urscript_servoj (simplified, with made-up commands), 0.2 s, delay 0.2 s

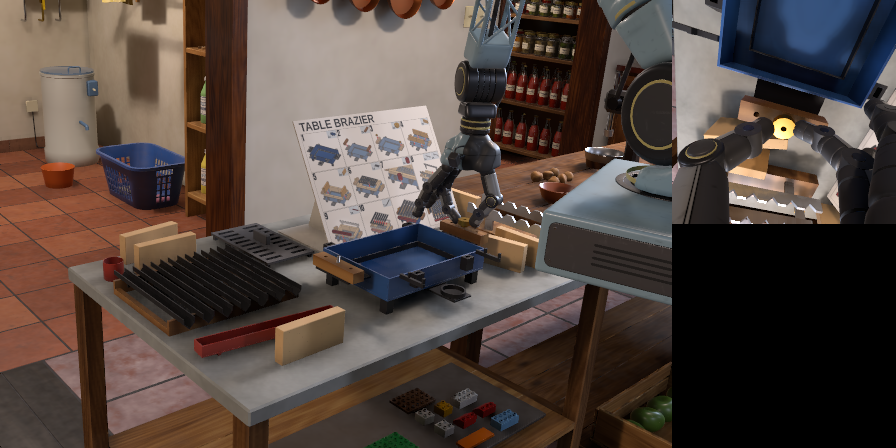R joints 28 37 -8 125 14 20 -45, 483 -305 109, -1 0 -100, 100 -5 -1, 20, tips 0 -23 175, 30 95 176, 0 20 177, -30 105 172. Torso joints 630. Base. Camera -73 1109 599, 50 -80 -33, -84 -54 5
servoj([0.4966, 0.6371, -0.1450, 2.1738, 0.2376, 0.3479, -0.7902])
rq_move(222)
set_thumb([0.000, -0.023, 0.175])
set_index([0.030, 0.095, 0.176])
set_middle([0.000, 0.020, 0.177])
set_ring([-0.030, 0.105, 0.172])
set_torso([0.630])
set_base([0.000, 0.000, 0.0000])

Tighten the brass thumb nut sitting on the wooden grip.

servoj([0.3070, 0.6667, -0.3667, 2.1764, 0.5857, 0.4004, -0.2047])
rq_move(247)
set_thumb([0.000, -0.005, 0.168])
set_index([0.030, 0.094, 0.176])
set_middle([0.000, -0.008, 0.165])
set_ring([-0.030, 0.109, 0.169])
set_base([0.000, 0.000, 0.0001])
